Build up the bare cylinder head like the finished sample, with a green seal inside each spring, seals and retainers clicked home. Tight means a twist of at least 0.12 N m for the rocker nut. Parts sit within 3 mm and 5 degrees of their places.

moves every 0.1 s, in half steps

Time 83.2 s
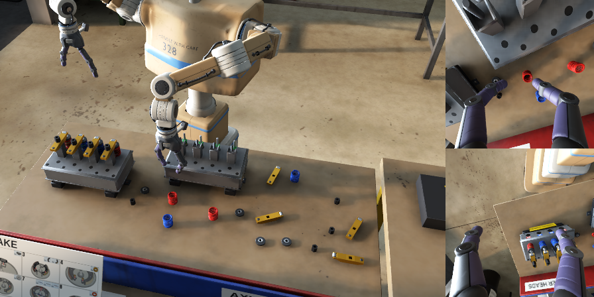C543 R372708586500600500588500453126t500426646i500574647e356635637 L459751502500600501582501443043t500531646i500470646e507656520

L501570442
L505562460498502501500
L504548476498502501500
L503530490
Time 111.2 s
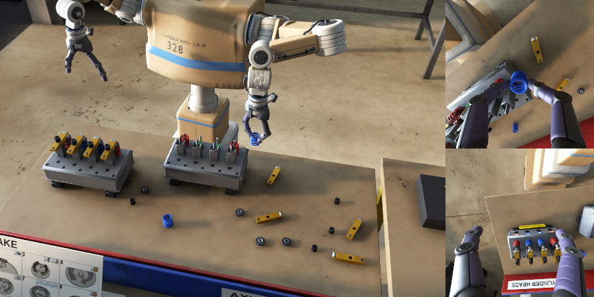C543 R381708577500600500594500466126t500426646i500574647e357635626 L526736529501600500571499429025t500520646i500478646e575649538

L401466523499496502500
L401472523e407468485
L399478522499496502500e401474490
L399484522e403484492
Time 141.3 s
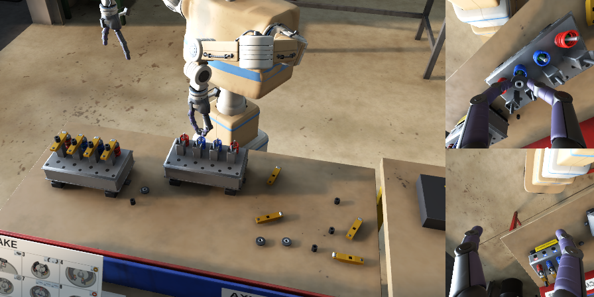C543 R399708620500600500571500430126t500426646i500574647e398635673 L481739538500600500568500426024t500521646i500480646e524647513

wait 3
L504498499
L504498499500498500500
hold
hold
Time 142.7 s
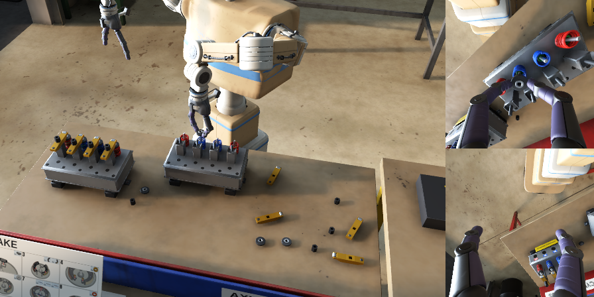C543 R399708620500600500571500430126t500426646i500574647e398635673 L482740538500600500568500427024t500521646i500480646e524648512

L504522501
L504526501
L502520501
L502512501
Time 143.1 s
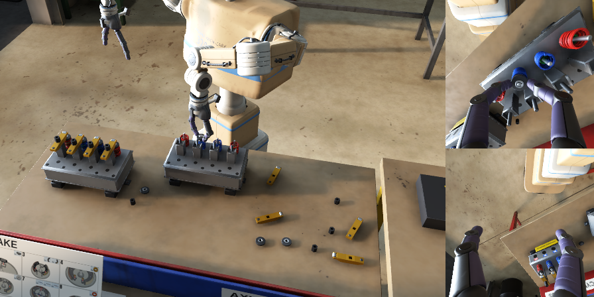C543 R399708620500600500571500430126t500426646i500574647e398635673 L482745538500600500568500427024t500521646i500480646e522652512

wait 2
L504498501
hold
Lt500489496i500517494
Lt500496499i500506499
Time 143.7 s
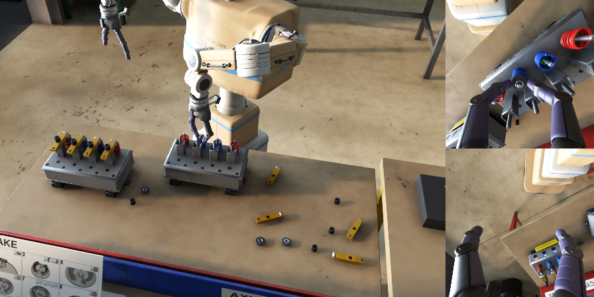C543 R399708620500600500571500430126t500426646i500574647e398635673 L482746538500600500568500427024t500521646i500479646e522652512

Lt500501500i500499500
Lt500503500i500497500
Lt500504500i500496500
hold
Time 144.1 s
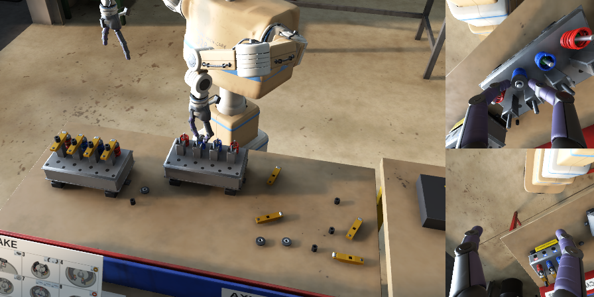C543 R399708620500600500571500430126t500426646i500574647e398635673 L482746538500600500568500427031t500524646i500476646e522652512

Lt500502500
Lt500501500
L502496501t500501500i500499500
L502490501
L502484501t500501500
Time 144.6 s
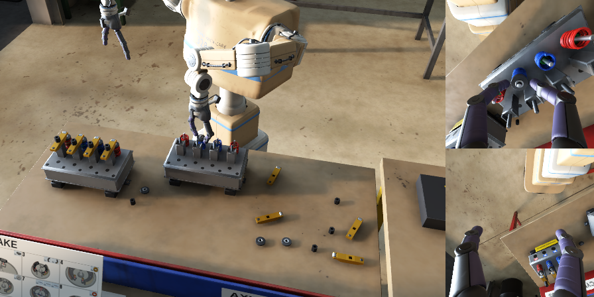C543 R399708620500600500572500430126t500426646i500574647e398635673 L482746538500600500568500427035t500526646i500474646e522652512

L504482501
L504484501
L504490501
hold
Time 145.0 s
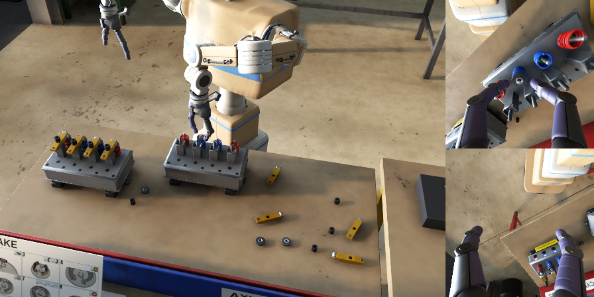C543 R399708620500600500571500430126t500426646i500574647e398635673 L482743538500600500568500427036t500527646i500474646e523650512

hold
Lt500494500i500506500
Lt500495500i500503500
Lt500496499i500506499
Lt500496500i500504500
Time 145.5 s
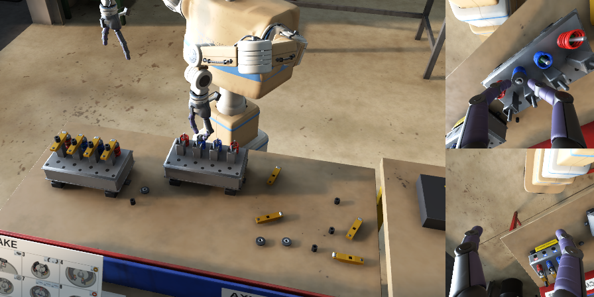C543 R399708620500600500571500430126t500426646i500574647e398635673 L482743538500600500568500427028t500522646i500477646e523650512

Lt500496500i500504500
Lt500496501i500504501
Lt500496500i500504500
Lt500499500i500502500
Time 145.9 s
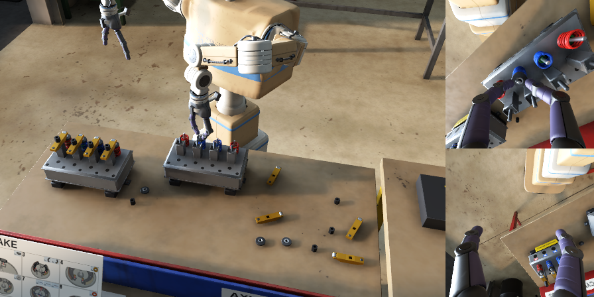C543 R399708620500600500571500430126t500426646i500574647e398635673 L482743538500600500568500427016t500517646i500483647e523650512

Lt500494498i500509497
Lt500498499i500504499
Lt500494498i500508497
L502502501t500500501i500500501
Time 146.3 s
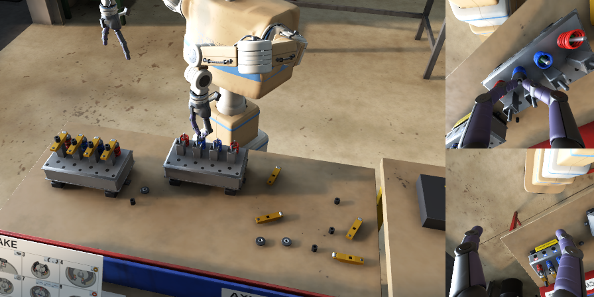C543 R399708620500600500571500430126t500426646i500574647e398635673 L482743538500600500568500427005t500512644i500490644e523650512

L502508501t500502502i500497502
L502514501i500495502
L504516501t500502501
L504520501t500503501i500495502
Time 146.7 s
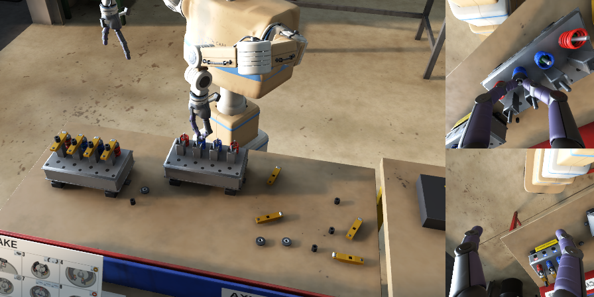C543 R399708620500600500571500430126t500426646i500574647e398635673 L482744538500600499568500427008t500513645i500489645e522651512

L504524501
Li500494503
L504522501i500496502
Lt500498500i500503500
Li500504500
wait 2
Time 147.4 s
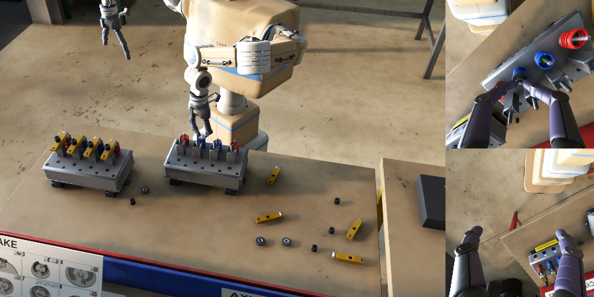C543 R399708620500600500571500430126t500426646i500574647e397635673 L482744538500600499568499427008t500513644i500489644e522651512

L504504501t500499500i500502500
L504488499t500505501i500494501
L504474499t500513502i500486502
L509462496t500515502i500484502e520472503
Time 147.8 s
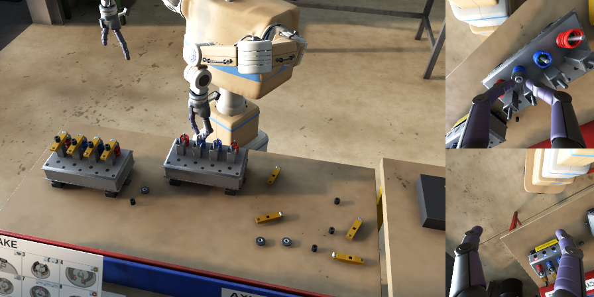C543 R399708619500600500571500430126t500426646i500574647e398635673 L482741538500600500568500427024t500522646i500481646e523650512

L518452480t500510501i500488501
L528448460
L541458434
L552478415
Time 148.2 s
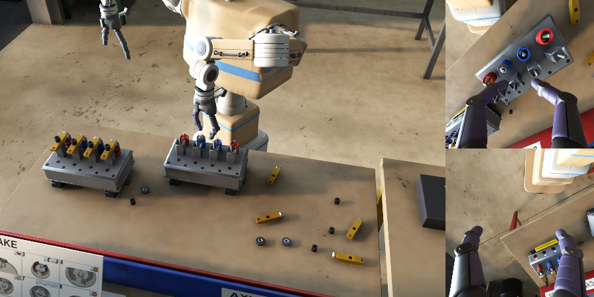C543 R399708620500600500572500430126t500426646i500574647e398635673 L487733530500600500568500427039t500529646i500472647e534644510

L558500408500502500500
L558514408
L558524410e557522480
L555530411e550522485
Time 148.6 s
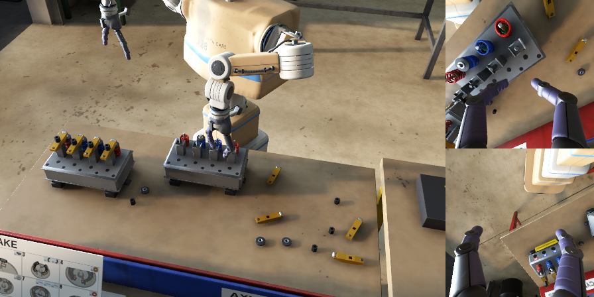C543 R399708619500600500571500430126t500426646i500574647e398635673 L500736508500600501567501426040t500529646i500472646e549648504

L553536411e544528485
L555542413e537530487
L552542415e528532489
L552544417e524534490
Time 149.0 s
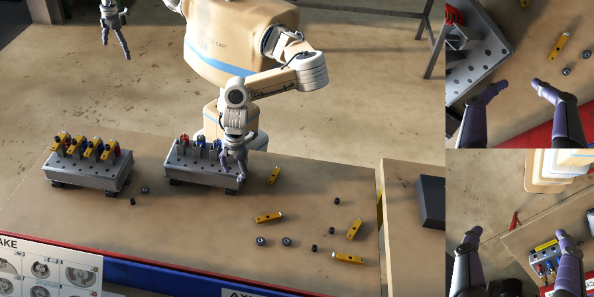C543 R399708619500600500571500430126t500426646i500574647e398635673 L511745489500600501567501426040t500529646i500472646e559654502

L551546419
L549548418498502499500e509544488
L547548418e501548488
L549550418e497552489
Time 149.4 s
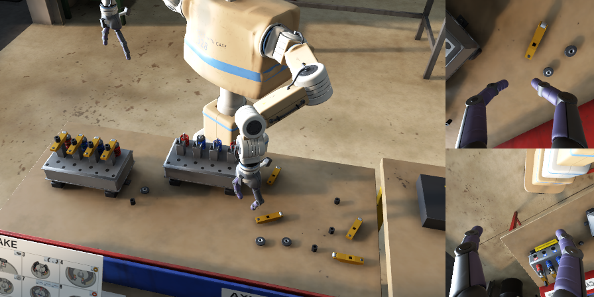C543 R399708619500600500571500430126t500426646i500574647e398635673 L520755473500600501567501426040t500529646i500472646e562663499

L546548421e488552491
L545546427
L535538441
L525528455e468536495
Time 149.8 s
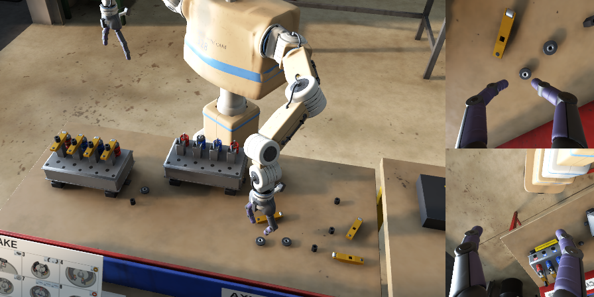C543 R399708619500600500571500430126t500426646i500574647e398635673 L530766456500600501567501426040t500529646i500472646e558672498

L511514476e478528498
L504504493
L500498500
hold
L499498504
